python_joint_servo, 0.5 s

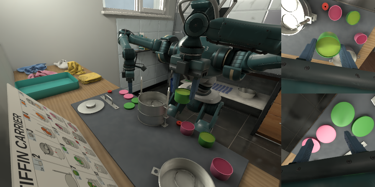R joints 115 57 -119 124 -82 77 -83, 369 -227 76, 0 0 -100, 56 83 0, 77. L joints 114 41 -93 103 -70 98 -117, 430 162 223, 0 0 -100, -1 100 0, 56. Torso joints 345. Base. Camera 815 368 433, -59 -66 -47, -75 66 1
right.servo_j([2.013, 0.998, -2.071, 2.172, -1.438, 1.338, -1.444])
right.gripper.move(0.077)
left.servo_j([1.990, 0.713, -1.621, 1.790, -1.214, 1.714, -2.034])
left.gripper.move(0.056)
torso.move(0.345)
base.move(0.000, 0.000, 0.000)

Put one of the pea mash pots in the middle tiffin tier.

right.servo_j([2.013, 0.998, -2.070, 2.172, -1.438, 1.339, -1.445])
left.servo_j([2.019, 0.571, -1.581, 2.012, -1.132, 1.616, -1.680])
left.gripper.move(0.046)
